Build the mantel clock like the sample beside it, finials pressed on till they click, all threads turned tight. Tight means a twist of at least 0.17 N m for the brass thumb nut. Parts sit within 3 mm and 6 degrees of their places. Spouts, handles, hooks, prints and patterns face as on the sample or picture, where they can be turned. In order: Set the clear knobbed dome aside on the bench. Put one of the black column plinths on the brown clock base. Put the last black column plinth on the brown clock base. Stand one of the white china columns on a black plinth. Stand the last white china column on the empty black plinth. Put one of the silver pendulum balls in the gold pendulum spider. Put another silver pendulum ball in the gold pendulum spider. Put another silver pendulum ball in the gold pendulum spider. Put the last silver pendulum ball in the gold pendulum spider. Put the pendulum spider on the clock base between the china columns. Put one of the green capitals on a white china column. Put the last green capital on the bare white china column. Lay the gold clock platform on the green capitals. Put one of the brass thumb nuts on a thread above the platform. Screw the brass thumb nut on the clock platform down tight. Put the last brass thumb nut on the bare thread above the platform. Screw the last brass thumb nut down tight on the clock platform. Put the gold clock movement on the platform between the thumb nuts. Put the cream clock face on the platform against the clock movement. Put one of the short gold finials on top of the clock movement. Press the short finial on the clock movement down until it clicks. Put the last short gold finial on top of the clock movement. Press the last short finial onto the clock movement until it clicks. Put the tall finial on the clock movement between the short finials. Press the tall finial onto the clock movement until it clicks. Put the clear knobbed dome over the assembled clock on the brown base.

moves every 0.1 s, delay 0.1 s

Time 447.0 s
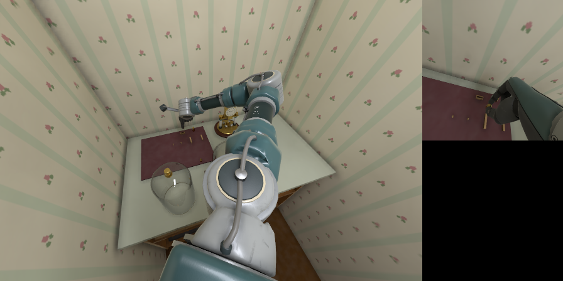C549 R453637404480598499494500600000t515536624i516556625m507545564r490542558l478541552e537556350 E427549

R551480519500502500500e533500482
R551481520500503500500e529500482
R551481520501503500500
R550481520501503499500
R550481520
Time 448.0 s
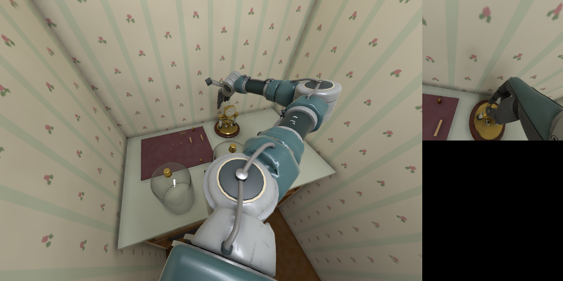C549 R504619426481598501502500600000t515536624i516556625m507545564r490542558l478541552e562554333 E427549

R520492508
R509495503
R503498500
hold
hold
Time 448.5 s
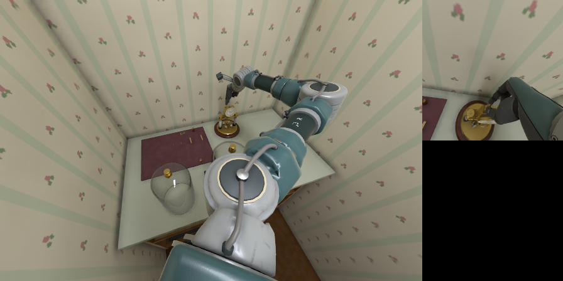C549 R514616430481598501502500600000t515536624i516556625m507545564r490542558l478541552e563554331 E427549

hold
hold
R497500499
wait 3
R499500498
R500501499499500501500
R500503499497500501500
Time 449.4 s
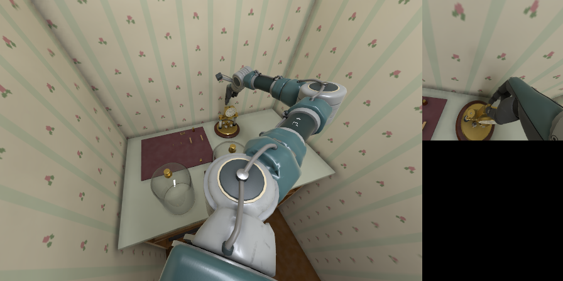C549 R514616430481598501502500600000t515536624i516556625m507545564r490542558l478541552e563554331 E427549

R500503499
R499504499
R499504499
R498505499
R499505498
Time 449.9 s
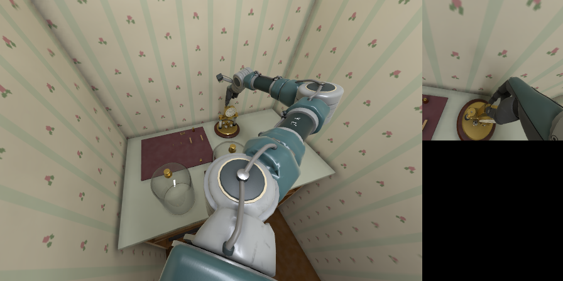C549 R514618430481598498502502600000t515536624i516556625m507545564r490542558l478541552e562555332 E427549

R499506498
R499505499
R499505499
R499505499
R499506498
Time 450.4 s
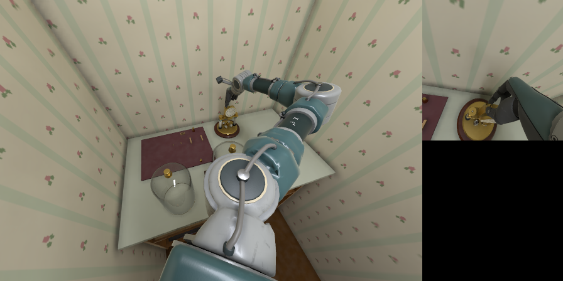C549 R514621430480598498502502600000t515536624i516556625m507545564r490542558l478541552e562555333 E427549

R499499499
hold
hold
R499500498
hold
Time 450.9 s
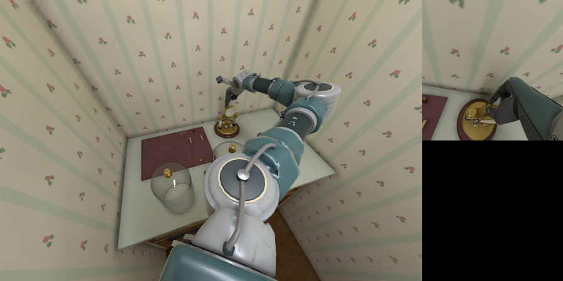C549 R514621431481598498502502600000t515536624i516556625m507545564r490542558l478541552e561555333 E427549

hold
Rt501506498i501495499
Rt500502500i500498500
Rt500499500i500501500
R499500498t500498500
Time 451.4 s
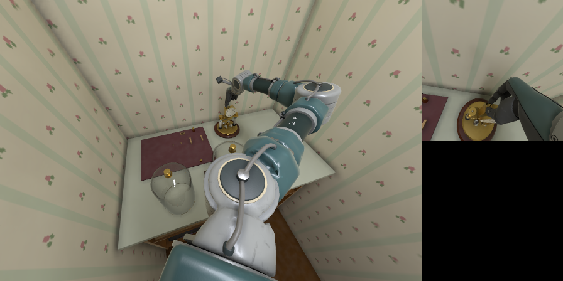C549 R514621430481598498502502600000t515536625i516557626m507545564r490542558l478541552e561555333 E427549

Rt500498500i500502500
Rt500498500i499503500
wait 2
Rm500500501
Ri500501500m500499505r500499504l500500502
Rm500500504l500500503
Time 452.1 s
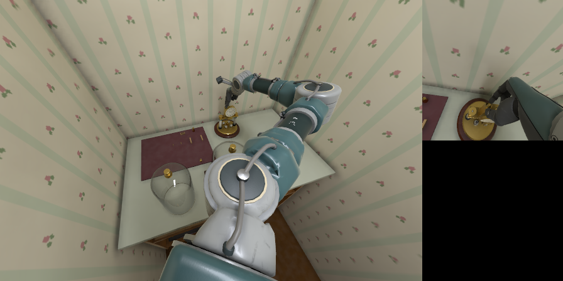C549 R514621430481598498502502600005t515533625i516560625m507545564r490542558l478541552e562555333 E427549

Ri500501500m500499506l500499504
Rm499499505r500500502l501498505
R499496499r500500502l501498503
R499493499m500500502l501499503
R499490498m500500502r500500502
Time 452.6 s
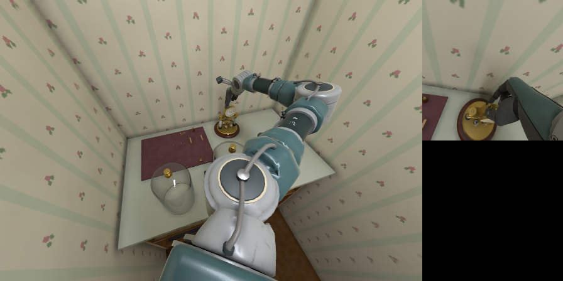C549 R514621430481598498502502600004t515533625i516561626m506543572r490541563l479539558e562555333 E427549

R499489498r500500502l500500501
R499492498r500500502
hold
hold
hold
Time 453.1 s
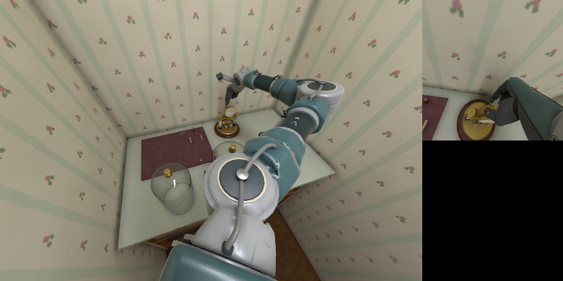C549 R514617430481598498502502600004t515533625i516561626m506543574r490540566l479539559e562554332 E427549

R498499498t500495500i499505500
R497499498t500489500i499511500
R495499497t500484500i499515500
R493500496t500482500i500518500
R491500495501500500500
R491499495
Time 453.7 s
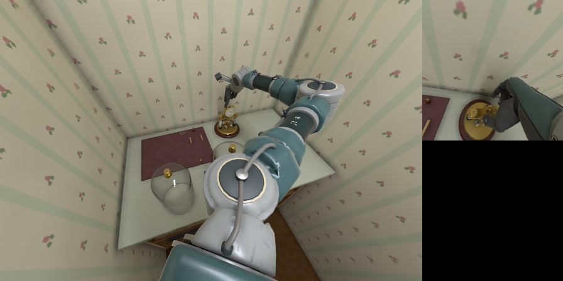C549 R512617429481598498502502600032t515515625i515579626m506543574r490540566l479539559e562554332 E427549

R490499494501501501500
R491499494
R491500495501500501500
R492500496
R494500496
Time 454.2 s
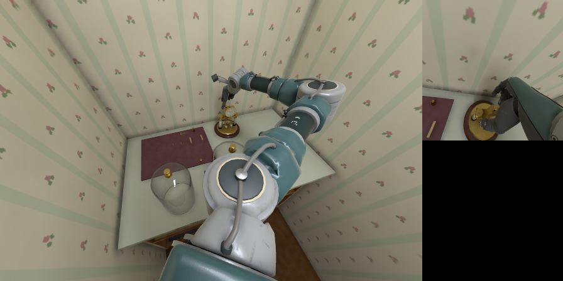C549 R508617427479598500503501600038t515510625i515583625m506543574r490540566l479539559e562553332 E427549

R495500497
R498505498
R499511498
R499515499
R499515499
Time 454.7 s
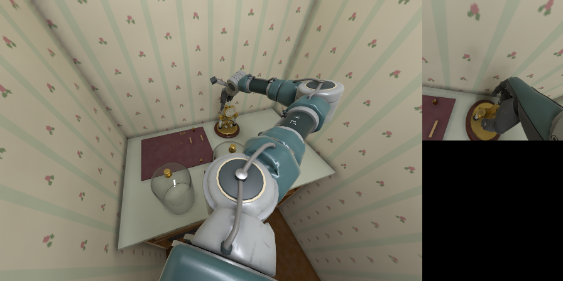C549 R507620427479598500502501600038t515510625i515583625m506543574r490540566l479539559e562553332 E427549

R499514499
R500513498
R499511498
R499509498
R499508498
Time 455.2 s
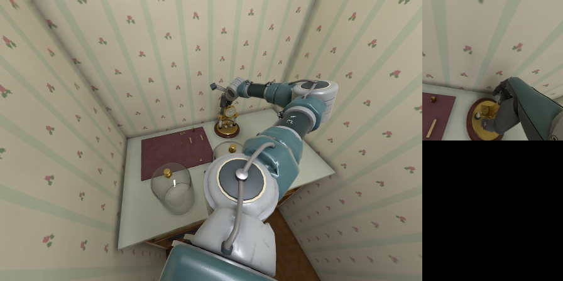C549 R507627427479598500502500600038t515510625i515583625m506543574r490540566l479539559e561554334 E427549

R499509498
R499509499m500501501
Rr499499502
hold
hold
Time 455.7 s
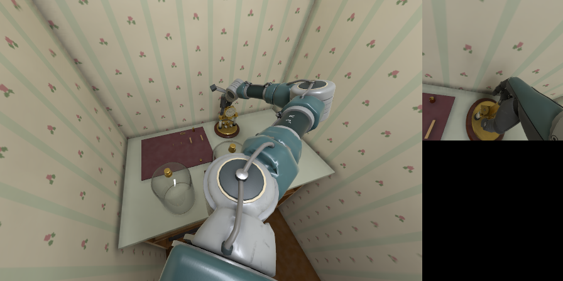C549 R507628428479598501502499600038t515510625i515583625m506543573r490540565l479539559e560555336 E427549

hold
R499510497
R499513497m500501502
Rr500500502
Rm501501504
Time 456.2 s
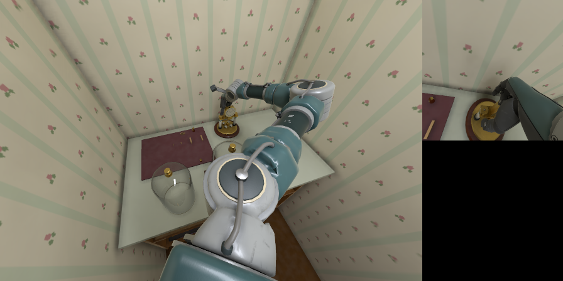C549 R507628429480598502502498600038t515510625i515583625m506544572r490540565l479539559e560555336 E427549

Rr500500503
hold
Rr499500503
R498507498m500500504e499505501
R498500497e503504497
R498490498498500501500m500500504
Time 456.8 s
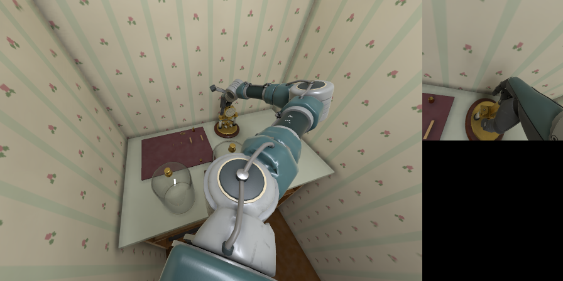C549 R507628429480598502502499600038t515510625i515583625m506543574r490540566l479539559e559555336 E427549

R499481497
R498477496
R499481495m500500498r500500499
R499489497m500500497r500500498
hold
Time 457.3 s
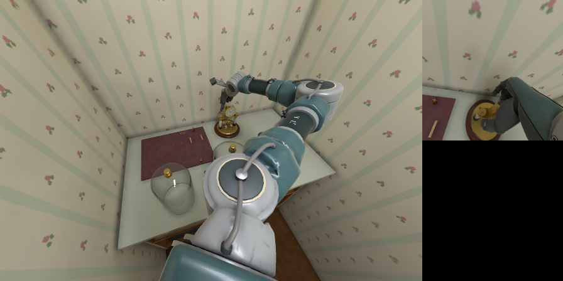C549 R507620427480598501503500600038t515510625i515583625m507544576r490540568l479539559e562554333 E427549

hold
hold
hold
R496499498 B500500499
R493499498500499500500 B499499497
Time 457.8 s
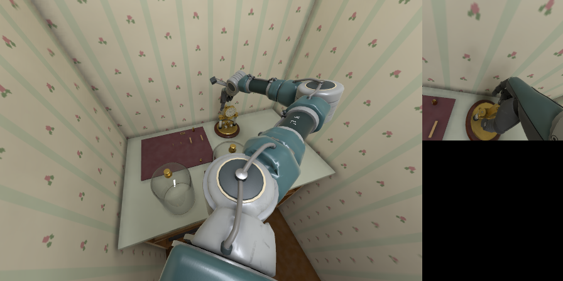C549 R507619427479598500503500600038t515510625i515583625m507544574r490540566l479539559e562553332 E427549

R489500498 B499499494
R486500498500498500500 B498498491
R482500498500498500500 B498498489
R477499497500497500500 B497497487
R474500496500497500500 B497497485
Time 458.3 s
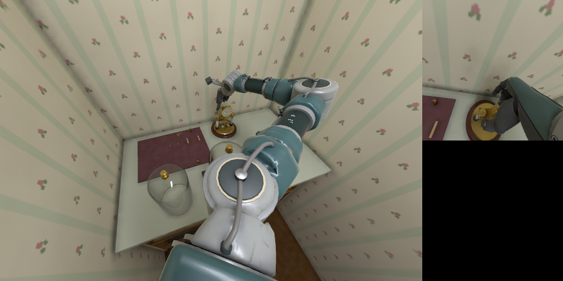C549 R500619426479598500500500600038t515510625i515583625m507544574r490540566l479539559e559553335 E427549

R471500495500497500500 B496497483
R469500495500496500500 B496497481
R466499494500496500500e485503513 B496496479
R464499493501496500500e484504513 B496496478
R462499493501495500500e481503513 B495495477
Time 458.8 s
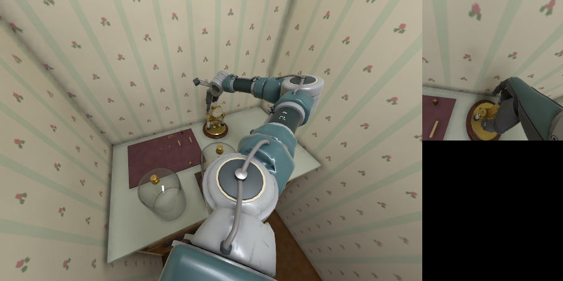C549 R484619424479598498493500600038t515510625i515583625m507544574r490540566l479539559e553554340 E427549

R462500492500495500500e481501513 B495495476
R460499490500495500500e479501512 B495495475
R460500489500495500500e478502513 B495496475
R459499488500495500500 B495496475
R460499488500495500500 B495495475
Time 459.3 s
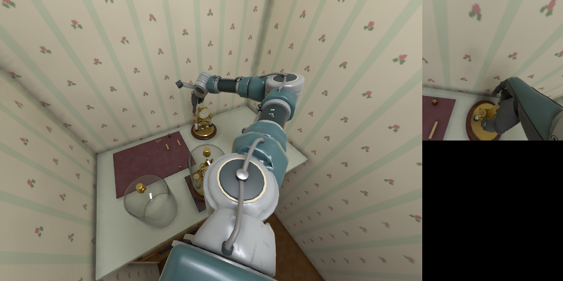C549 R464620420480598497485500599038t515510625i515583625m507544574r490540566l479539559e544555345 E427549

R461499488500495500500 B495495475
R463500488500495500500 B495495476
R465499488500495500500 B495496476
R466498487500495500500 B495496478
R468499487500496500500 B495496479
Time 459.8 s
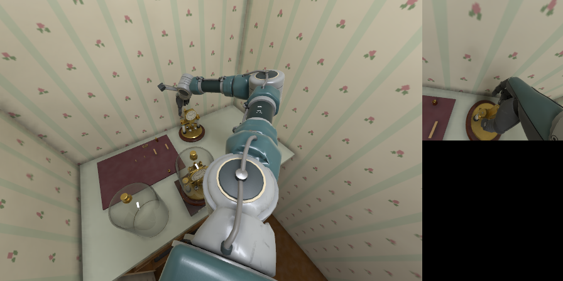C549 R445620414480598495476500597038t515510625i515583625m507544574r490540566l479539559e533555350 E427549

R471499487500496500500 B496496481
R474500488500497500500 B497497482
R477499489500497500500 B497497484
R480499490500497500500 B497497486
R484499491 B498497489
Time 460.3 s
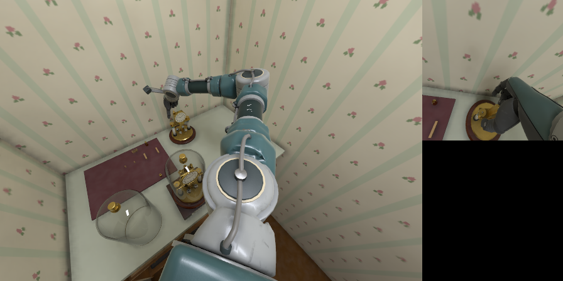C549 R431620409481598493470501595038t515510625i515583625m507544574r490540566l479539559e524555354 E427549

R488499493501498501500 B498498491
R491499494 B499499493
R494499496500499500500 B499500495
hold
R499499498
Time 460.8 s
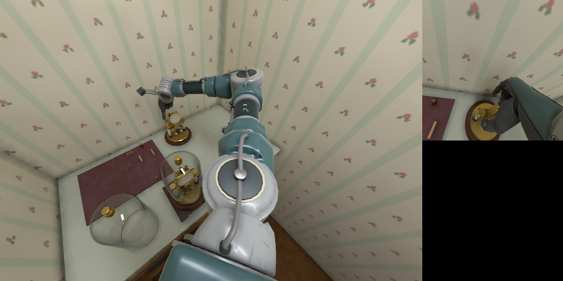C549 R426620406481598493467500595038t515510625i515583625m507544574r490540566l479539559e521556355 E427549

hold
hold
hold
R500500491t500505500i500495500
R499502483500499500500t500510500
R498507474500495500500t500504500i500495500
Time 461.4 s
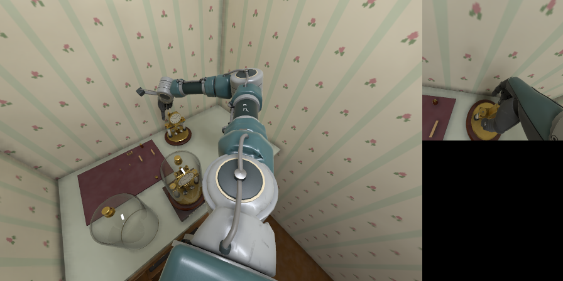C549 R426620405481598493467500595035t515512625i515581626m507544574r490540566l479539559e521556354 E427549

R498512469500491501500t500503500i500495500
R499515467499486502500t500499500i500499500
R499515469499482502500t500505499i500495499m500500499r500501499l500500499
R498514472499480502500t500501500i500497500m499500500l501500500
R498514473499480502500t500502500i500497500
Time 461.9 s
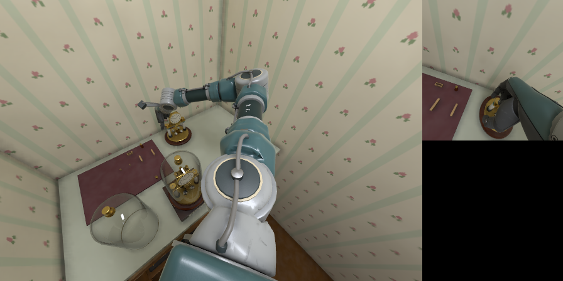C549 R424627390481597488447500585026t515519624i515575625m506544574r490540566l478539559e525556354 E427549

R498513475499481502500t500506499i500494499m500500498r500500498l500500499
R498513476499481501500t500502500i500498500m501500500r501500500l500500501
R498512477499480501500t500499500i500501500m500500501r500500501l500500501
R498512477498480502500t500498501
R498512478498480502500t500499500
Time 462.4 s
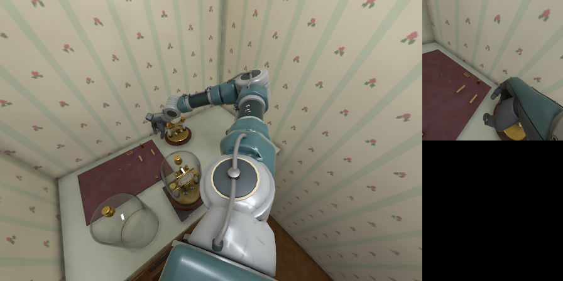C549 R423634378485597480421500562023t515520624i515573625m506543574r490540566l479539560e526556353 E427549

R498512478499481501500
R498512478499480501500
R497511477499480501500
R497511477498480501500
R497512477498480501500
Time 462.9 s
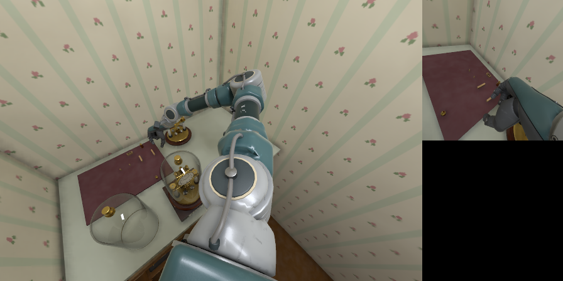C549 R422641367491596473405500532023t515520624i515574625m506544574r490540566l479539560e522557354 E427549

R497512477498480501500
R498512476499480501500
R497512475498480500500
R497514474498480500500
R497516472498480500500
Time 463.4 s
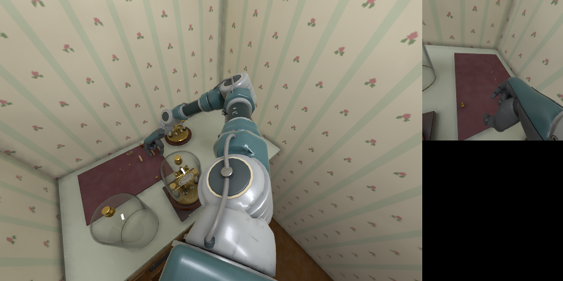C549 R421648356501595468400500497023t515520624i515574625m506544574r490540566l479539560e515560356 E427549

R497516470499481500500e478509501
R497517469499483500500e479510500
R497517469499487500500e480509500
R499516473499493500500
R499511480500498500500
